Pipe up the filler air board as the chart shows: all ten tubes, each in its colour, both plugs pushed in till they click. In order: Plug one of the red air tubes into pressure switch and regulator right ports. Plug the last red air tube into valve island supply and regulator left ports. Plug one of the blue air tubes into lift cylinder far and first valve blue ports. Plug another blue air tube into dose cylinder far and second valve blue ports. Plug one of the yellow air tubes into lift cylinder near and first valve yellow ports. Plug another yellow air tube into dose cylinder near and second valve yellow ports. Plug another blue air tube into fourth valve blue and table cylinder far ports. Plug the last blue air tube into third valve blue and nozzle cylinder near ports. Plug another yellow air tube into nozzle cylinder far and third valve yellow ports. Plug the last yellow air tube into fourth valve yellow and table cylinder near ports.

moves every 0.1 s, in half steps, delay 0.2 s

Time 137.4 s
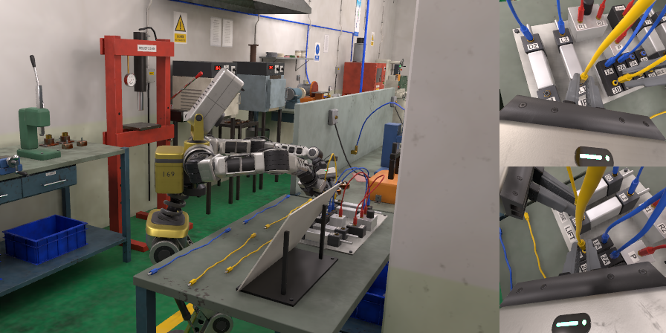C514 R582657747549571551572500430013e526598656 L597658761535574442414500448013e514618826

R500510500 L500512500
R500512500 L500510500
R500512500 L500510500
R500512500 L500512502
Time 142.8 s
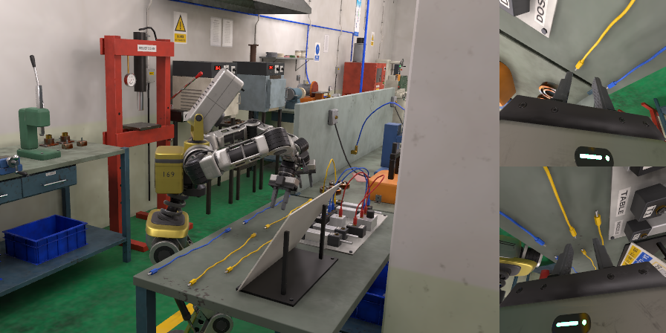C514 R531660717474584453586498449038e527585678 L573659806524589539404514526038e508597833

R476502487483496513500 L517504520535516501500
R476504487484498511500 L517508518534516503500
R478508490486498511500 L517510518530516502500
R482512490488498510500 L513512515524514501500
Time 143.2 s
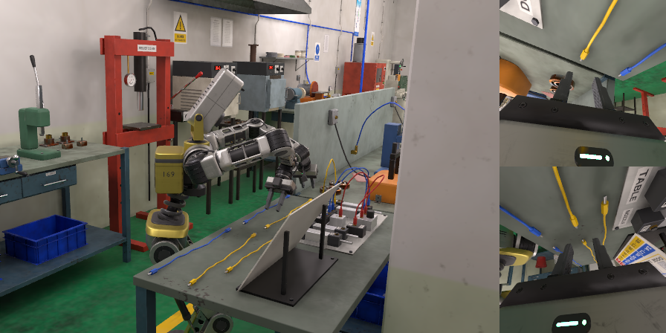C514 R525660714468575442587499451038e528587682 L577661810529577557408504540038e511596827

R489518494491498506500 L509520508515508499500
R494524497 L506524503508504500500
R498522500 L502522500
R500514500 L500514500
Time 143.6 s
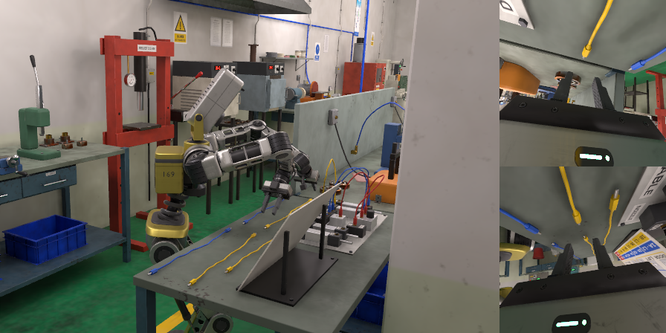C514 R523664713466571438588500452038e529590685 L578664811532571563411500545038e513599824

L500506502
R500502500
L500502500
hold
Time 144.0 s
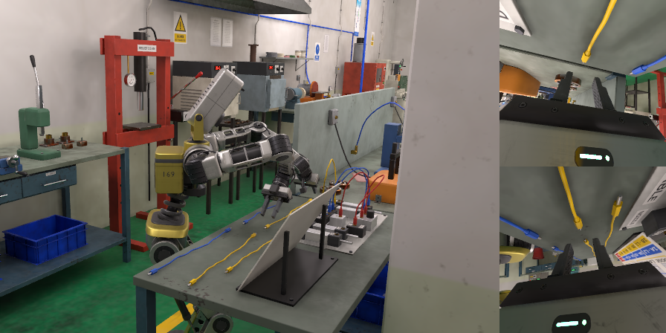C514 R523666713466571438588500452038e530591685 L579666812532571563411500545038e514600824

hold
hold
R500510502500500500482 L498508498500500500482
R502520502 L498518498500502500500
R502528502e504512511 L500526498500504500500
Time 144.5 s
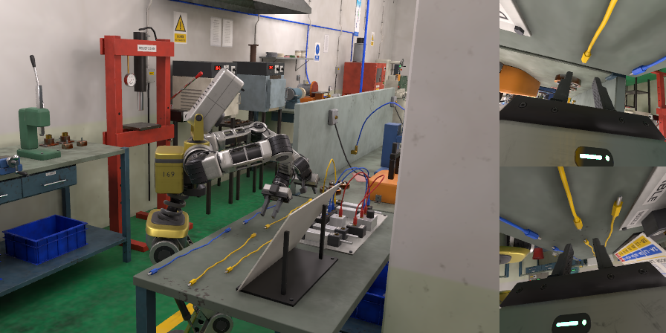C514 R523666713466571438588500452038e530592685 L579666811532571563411500545038e514600824

R500532500e504514511 L500530498500504500500
R500530500e504516509 L500528498
R500526500500502500500 L500526498
R500520500 L500520498
